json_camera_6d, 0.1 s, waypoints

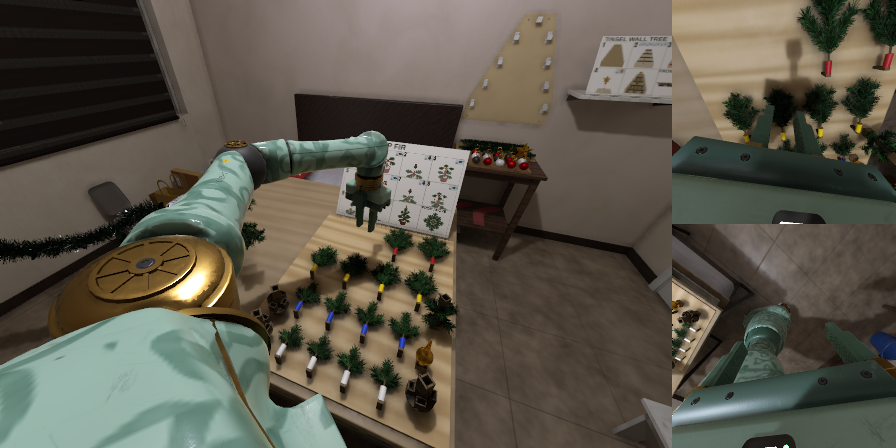R 334 243 -20, 0 81 59, 52 50 -69, 110. L 82 2 690, 1 82 57, 76 37 -54, 28. Base. Head 59 36. Camera 552, 0 -81 -59
{"right": {"position": [0.334, 0.243, -0.020], "rotation": [0.854, -0.305, 0.422, 0.520, 0.503, -0.690], "gripper": 0.110}, "left": {"position": [0.082, 0.002, 0.690], "rotation": [0.656, -0.438, 0.615, 0.755, 0.372, -0.540], "gripper": 0.028}, "base": [0.000, 0.000, 0.000], "head": [1.024, 0.631]}

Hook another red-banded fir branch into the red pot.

{"right": {"position": [0.335, 0.243, -0.020], "rotation": [0.854, -0.306, 0.420, 0.520, 0.504, -0.690], "gripper": 0.110}, "left": {"position": [0.136, 0.020, 0.707], "rotation": [0.503, -0.508, 0.699, 0.864, 0.284, -0.416], "gripper": 0.028}, "base": [0.000, 0.000, 0.000], "head": [1.024, 0.631]}
